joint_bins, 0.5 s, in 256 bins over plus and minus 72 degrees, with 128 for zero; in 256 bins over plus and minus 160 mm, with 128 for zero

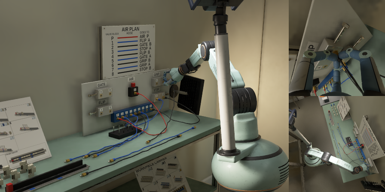R joints 39 47 63 72 38 91, 692 -393 216, 83 2 -55, -55 -3 -83, 6, tips 0 -7 127, 12 7 132, -11 6 132. Torso joints 275. Base. Camera -790 1548 659, 63 -74 -21, -76 -65 1

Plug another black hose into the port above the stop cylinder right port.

130 123 138 135 128 119 0 128 128 128 128 128 128 128 128 128 128 128 128 128
